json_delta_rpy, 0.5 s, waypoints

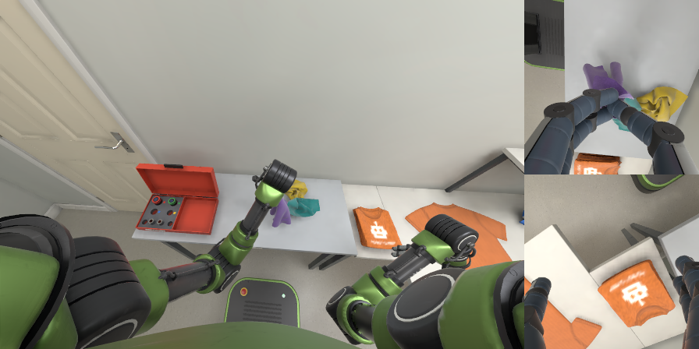R 266 -540 194, 0 0 -100, 42 91 0, 126, tips 0 -75 146, 12 74 147, -12 74 147. L 461 -17 266, 0 -1 -100, 100 6 0, 0, tips 0 4 145, 12 -2 146, -12 -5 147. Base. Camera 106 5 881, 59 5 -81, 8 -100 0

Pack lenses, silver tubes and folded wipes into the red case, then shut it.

{"right": {"position": {"x": 0.1, "y": -0.4, "z": -0.2}, "middle": {"middle_x": 0.0, "middle_y": -0.1, "middle_z": 0.0}}, "left": {"position": {"x": -0.5, "y": 34.4, "z": -4.0}, "rotation": {"roll": 0.4, "pitch": 0.1, "yaw": 3.2}, "thumb": {"thumb_x": 0.0, "thumb_y": -25.4, "thumb_z": -15.8}, "index": {"index_x": 0.0, "index_y": 18.3, "index_z": -10.1}, "middle": {"middle_x": 0.0, "middle_y": 21.6, "middle_z": -11.5}}}
